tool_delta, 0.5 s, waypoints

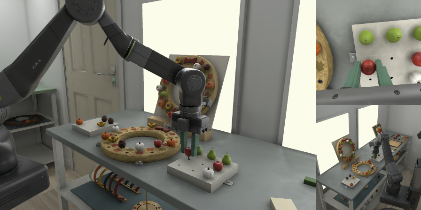R 99 325 724, 1 100 0, 73 0 -69, 28. Base. Camera 384, 0 23 97, 100 0 0

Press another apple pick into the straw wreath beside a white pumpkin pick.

R508426455500499500490
